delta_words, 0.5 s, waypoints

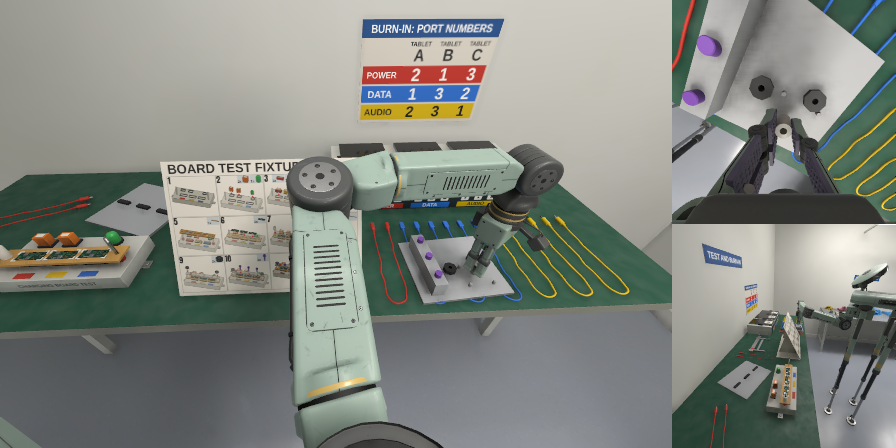R 330 477 403, 0 100 0, 79 0 61, 17. Base. Head 23 41. Camera 534, 0 66 75, 100 0 0

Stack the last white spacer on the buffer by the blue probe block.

R left 40 up 145 near 126 ccw 1 close 17 B500500500
